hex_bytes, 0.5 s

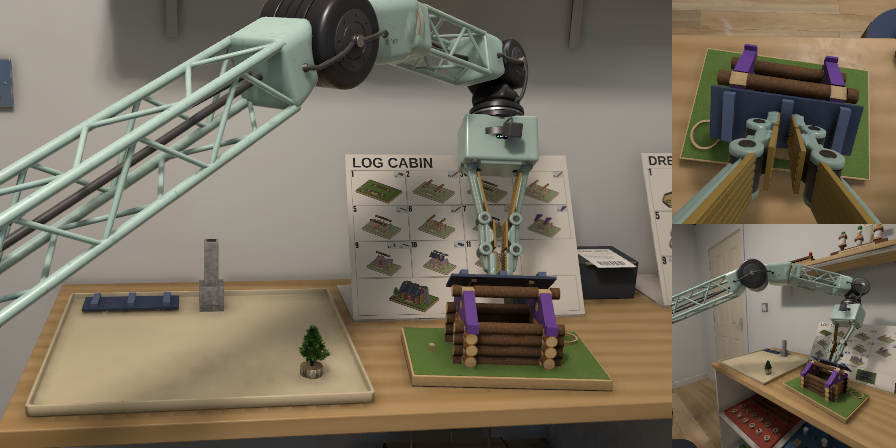R 271 397 1303, 0 87 -50, -100 0 0, 11. Base. Camera 1355, 1 25 97, 100 -3 0

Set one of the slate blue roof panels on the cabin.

7F980488E800800800F6C800800800
